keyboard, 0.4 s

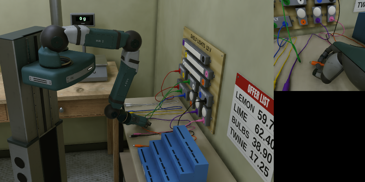R 54 848 1457, 24 71 67, 94 0 -34, 1, tips 18 35 107, 18 57 108, 6 45 63. Base. Camera 854, 1 41 91, 100 -2 0

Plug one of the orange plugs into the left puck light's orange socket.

> d34 r44 w16 i10 e9 j9 x1
